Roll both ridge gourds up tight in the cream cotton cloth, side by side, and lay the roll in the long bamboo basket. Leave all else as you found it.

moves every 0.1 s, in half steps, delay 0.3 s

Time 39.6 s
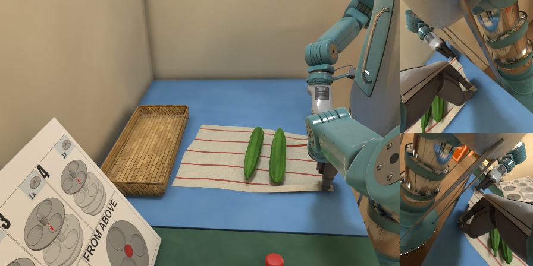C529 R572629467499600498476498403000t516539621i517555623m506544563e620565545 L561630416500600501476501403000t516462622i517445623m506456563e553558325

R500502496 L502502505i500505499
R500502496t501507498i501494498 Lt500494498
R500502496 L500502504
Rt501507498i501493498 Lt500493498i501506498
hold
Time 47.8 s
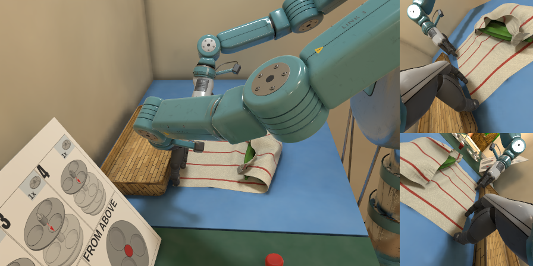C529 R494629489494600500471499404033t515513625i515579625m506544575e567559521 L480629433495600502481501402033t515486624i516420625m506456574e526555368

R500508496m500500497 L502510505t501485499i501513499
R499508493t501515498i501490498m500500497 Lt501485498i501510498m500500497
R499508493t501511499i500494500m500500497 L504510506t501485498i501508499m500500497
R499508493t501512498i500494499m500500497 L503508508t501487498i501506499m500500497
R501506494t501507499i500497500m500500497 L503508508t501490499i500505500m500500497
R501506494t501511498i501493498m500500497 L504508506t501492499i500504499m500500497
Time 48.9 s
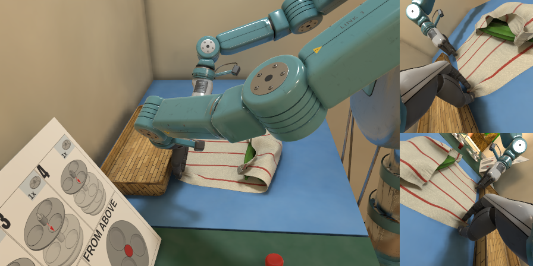C529 R494629487494600500471498404004t515533622i517559622m507544566e567559520 L480629435495600502481501402003t516467622i517441622m507456566e526556369

R500502496i500496499m500501499 L501506507t501494499i501504499
R498502495t500504500 L502504505
R498502495 L504504506i500503500
R497502497t501504499i501496499 L504506506t501495499i500504499
R498502495t501505499 L502504505
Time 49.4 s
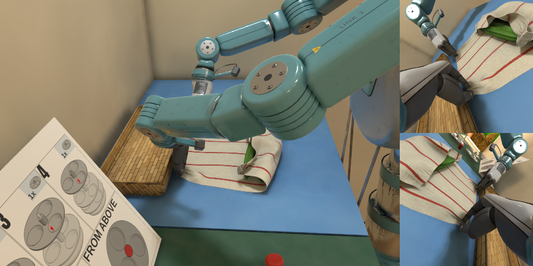C529 R494630486494600500471498404000t516539621i517555622m507545563e566560519 L480629436495600502481501402000t516462621i517446622m507455563e526556370

L502504505t501494499i501504499
R498502495i500496499 L502504505
Ri500495499 L502504505i501505499
R499502497t501506499 Lt501493498
R500500500t501506498i501494498 L502502501i501506498
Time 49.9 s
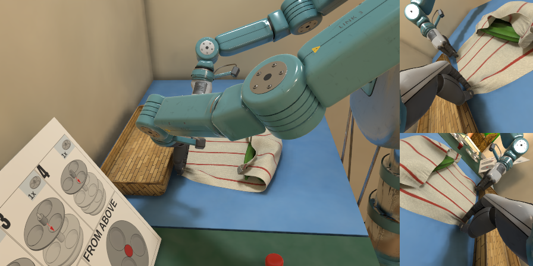C529 R493629485494600500471498404000t516539622i517554623m507545562e566559518 L481629438495600503481502402000t515461622i517446623m507455563e526556371

R503492499t501507498 L504494500t501492498
R505482498t501507498 L505484498
R507474499 L507474499
R507474499 L507472499t501492497i501507497
R504482500i501493498 L504482500
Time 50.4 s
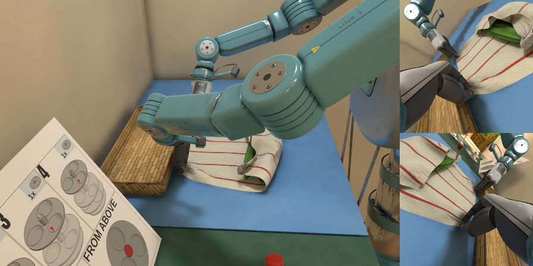C529 R493629484494600500471498404000t515539622i517554623m507545562e566560519 L481629438495600503481502402000t516461623i517446623m507455563e526556371

L501494498
Rt501507498
Rt501508497
Ri501493497
R505496498 L504496500e498494490
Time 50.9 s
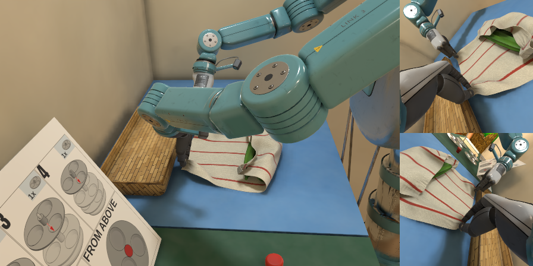C529 R494624484494600500471498404000t515539623i517554623m507545562e568559522 L482624438495600503481502402000t516460623i518446623m507455563e525554366

R513488495501498503500 L514488498501502503500e498492475
R529476493502498505500 L529476493502504505500
R544460489502496510500 L547462488502504510500
R561454485503494512500 L562454484503504512500
R573454482504494515500e561496560 L573454482502506514500
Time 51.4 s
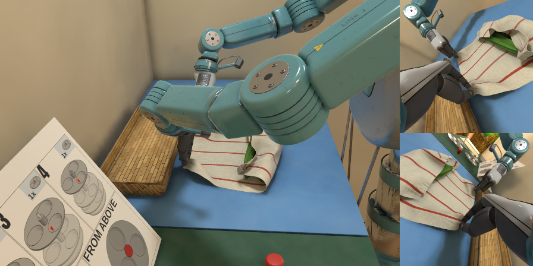C529 R496623484494600500472498404000t515539623i517554623m507545562e570560524 L484623438494600503481502402000t516460623i518446623m507455563e525553364

R583464480503496517500 L582462482504504515500
R590474479503498517500 L590474479505502518500
R596486475503498517500 L597486477505502518500
R596496475503498519500 L599496478503502517500
R596506475503500517500 L597506479504500515500
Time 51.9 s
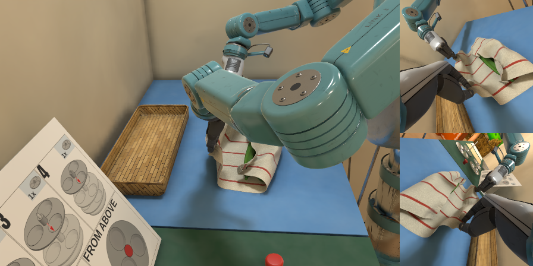C529 R514611479480598504475499403000t515539623i517554623m507545562e585560538 L502611433481598506477502403000t516460623i518446623m507455563e529550345

R594516476502500514500 L593516478504500515500
R588524478503500512500 L588522478504500515500
R583528480503500512500 L583526480503500512500
R573532482503500512500 L573530482502500510500
R561536485502500510500 L561534485502500510500
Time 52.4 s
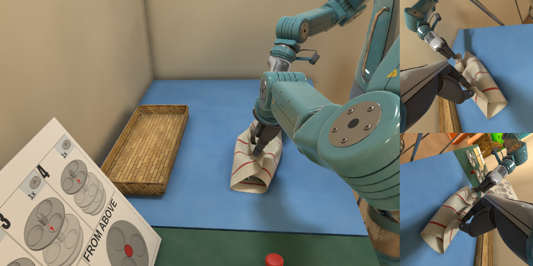C529 R539612473465593507476498403000t515539623i517554623m507545562e606562546 L527612427466593510476502403000t516460623i518446623m507455563e542553330

R544538489501500507500 L546536490500500509500
R527540494502500505500 L529540493501500507500
R514536498 L515536496
R505526498 L507526499
R503514499 L502516501
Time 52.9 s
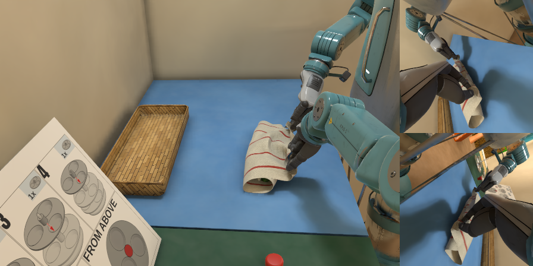C529 R555621469457590509476498403000t515539623i517554623m507545562e623565544 L543621423458590512476502403000t516460623i518446623m507455563e557560325

L500508500499500502500
hold
L500500500500500500500
hold
hold
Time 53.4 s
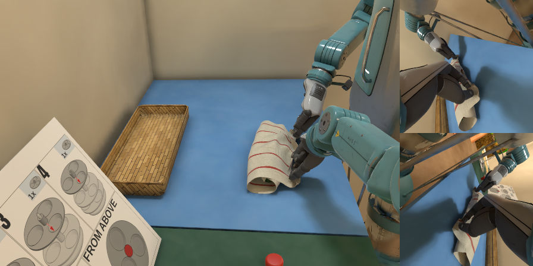C529 R556626469456589509476498403000t515539623i517554623m507545562e625566542 L545626423456589512476502403000t516460623i518446623m507455563e560562325

L499500497
R499500502t501503499i501497499m500500502 Lt500497499i499502499m500500501
R500500504t500491501i499510501m500497504 L500500496t499510501i498490501m500500502
R501502507t500480502i499520502m500499509 L499500493t500520502i498480502m500501506
R502502510499500502500t499479502i498521502m500499506 L498500490t500521502i499479502m499501510
R502500510 L497500492
R502500510t500494500m499500504 L499502493i500495500
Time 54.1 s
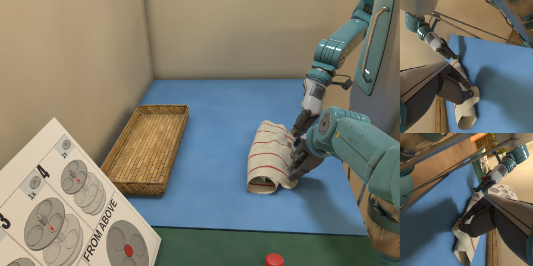C529 R556626470456589510476498403000t516536623i516558624m507543565e625566543 L544626422456589512476502403001t515465623i516441624m507455565e560562324

R503500508 L498502490m500500502
R503500508 L498500490
R501496507501500498500 L500496491
R502486505500500496500 L501484494500500496500
R500472504498500490500t500498500i500501500 L496470494499498488500
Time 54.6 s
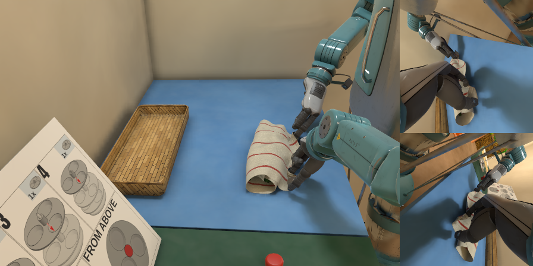C529 R557626472455589509476498403027t515518625i515576625m506543573e626564544 L544626419456589512476502403027t515482625i515424625m506456574e560560323

R488460501497502483500t500493500i500507500 L483454495495492481500
R473452497493506477500t500487500i500512500 L465444495493484471500
R456454496492512473500t500484500i500516500 L438442492494474464500
R443462495491518470500t500482500i500517500 L416446487496466465500
R436472496489530471500t500482498i500516498 L397456481498458469500
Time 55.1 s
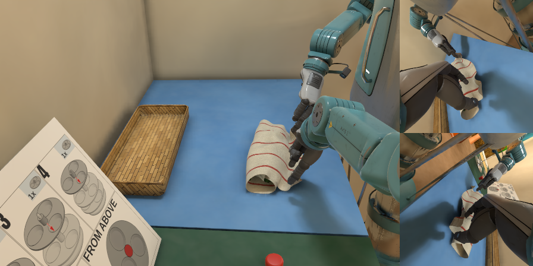C529 R556619473464593508474498403033t515514625i515580626m506543574e623562547 L542619418466593509480502402027t515483625i515424625m506457574e557556321

R433482499487540475500i500511498 L386466476502456475500
R436490500488544477500 L382474474504456480500
R443496501488542482500 L389478475503458484500
R458498501490532487500 L414482482503468488500
R475498502494520493500 L446488489503480493500
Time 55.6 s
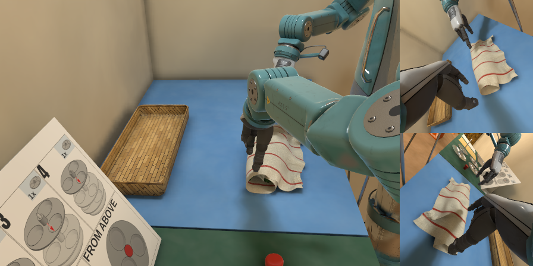C529 R541612472490599504450498413070t515490623i515605624m506543574e608565544 L517607413491600501515502401027t515483625i515424625m506457574e545546321

L474494495502490496500
R497500501500502500500
hold
hold
hold
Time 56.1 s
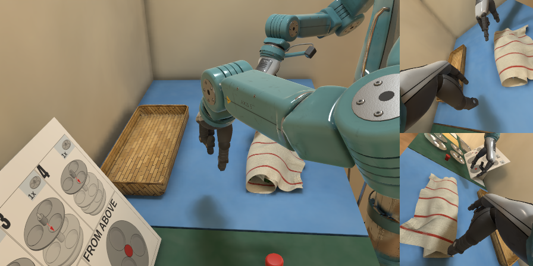C529 R534611472499600499433498425071t515488623i515606624m506543574e603568539 L501603409500600502536502407027t515483625i515424625m506457574e542544323

Ri501500500
Ri502500500m500500506
Ri503500500m499505524
Ri505501500m498530544
Rm499554542
Rm501551526
Rm499530507
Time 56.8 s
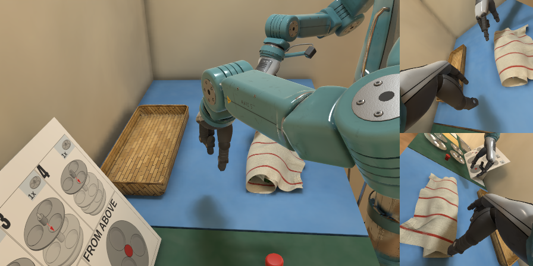C529 R534611472499600499433498425072t515488623i517605624m504545591e603568539 L501603409500600502536502407027t515483625i515424625m506457574e542544323

Rm499517500
Rm499509499
hold
B500500506
B500500521
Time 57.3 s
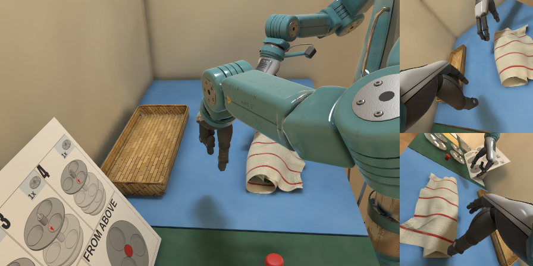C529 R534611472499600499433498425096t515488623i521606624m504603626e603568539 L501603409500600502536502407027t515483625i515424625m506457574e542544323

B500500539
B500500550
B500500551
B500500543
B500500527
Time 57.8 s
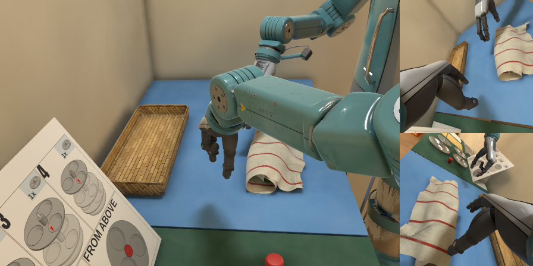C529 R530611465499600499440498420096t515488623i521606624m504606625e596568538 L503603400500600502544502410027t515483625i515424625m506457574e549544319

hold
hold
hold
hold
hold
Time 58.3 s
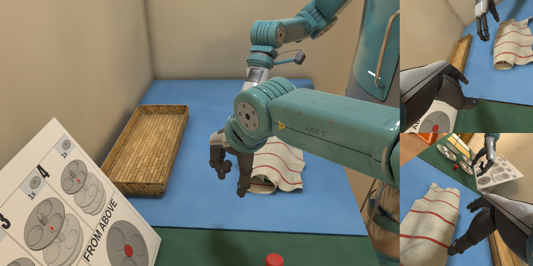C529 R527611456499600499449499414096t515488623i521606624m504606625e582568535 L507603388499600502553502415027t515483625i515424625m506457574e564544311

hold
R501500498500508500500
R502500496500520500500
R505500493500536500500
R509500491500550500500
R509500489500558500500
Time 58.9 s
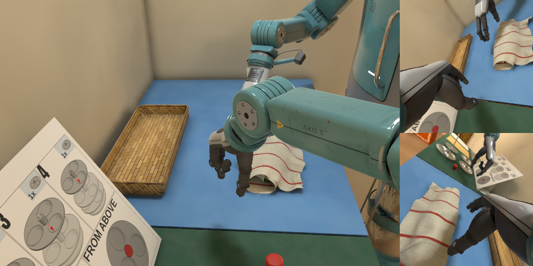C529 R527611456499600499447499415096t515488623i521606624m504606625e582568535 L507603388499600502553502415027t515483625i515424625m506457574e563544311

R507500488500562500500
R508500486502562501500
R509500489502562501500
R511502490500562500500
R513506490500562500500
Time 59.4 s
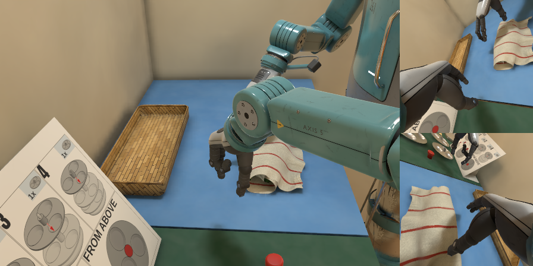C529 R529611454499600499415499447096t515488623i521606624m504606625e592577525 L507603388499600502553502415027t515483625i515424625m506457574e564544311

R513508490503560499500
R510508491503556499500
R508506492501542498500
R506504496500528500500
hold
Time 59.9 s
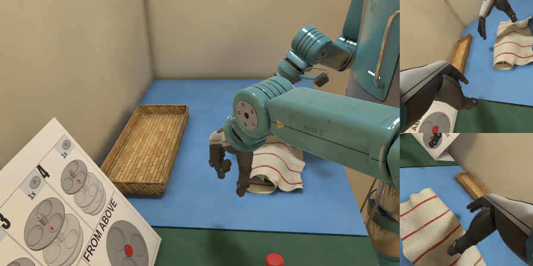C529 R532612451500600499400500501096t515488623i521606624m504606625e601586505 L507603388499600502553502415027t515483625i515424625m506457574e564544311

R500500500502504501500
R500500500
hold
hold
hold
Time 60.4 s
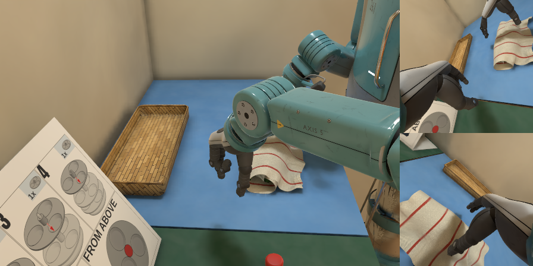C529 R533613450500600500403500524096t515488623i521606624m504606625e604587496 L507603388499600502553502415027t515483625i515424625m506457574e564544311

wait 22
R503510499t500502501i501497501m500497500
R505522498500498500500
R505536498i500498501m500498500
R507548499500498500500
R505552498e507498514
